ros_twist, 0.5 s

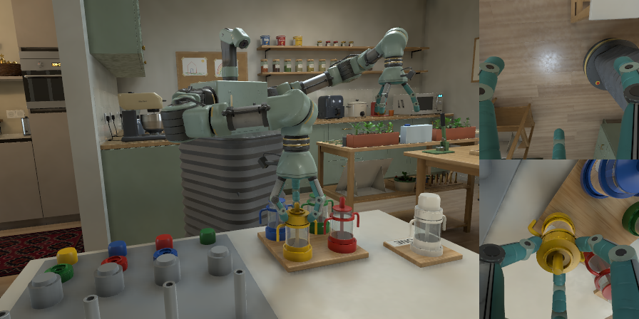R 575 -299 119, 0 0 -100, 35 94 0, 48, tips 0 -32 145, 26 16 145, -28 17 146. L 526 340 336, 0 0 -100, 0 -100 0, 142, tips 0 82 147, 71 -41 147, -71 -41 147. Base. Camera 1006 -870 373, -72 67 -17, 68 73 -4

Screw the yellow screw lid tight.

right_twist: {linear: {x: -0.003, y: 0.002, z: -0.016}, angular: {x: 0.01, y: 0.01, z: -0.51}}
right_gripper: {position: 0.033}
right_thumb: {thumb_x: 0.000, thumb_y: 0.000, thumb_z: 0.000}
right_index: {index_x: 0.000, index_y: 0.000, index_z: 0.000}
right_middle: {middle_x: 0.000, middle_y: 0.002, middle_z: 0.001}
left_twist: {linear: {x: -0.001, y: 0.001, z: 0.000}, angular: {x: 0.00, y: 0.00, z: 0.00}}
left_gripper: {position: 0.142}
left_thumb: {thumb_x: 0.000, thumb_y: 0.000, thumb_z: 0.000}
left_index: {index_x: 0.000, index_y: 0.000, index_z: 0.000}
left_middle: {middle_x: 0.000, middle_y: 0.000, middle_z: 0.000}
cmd_vel: {linear: {x: 0.000, y: 0.000}, angular: {z: 0.000}}
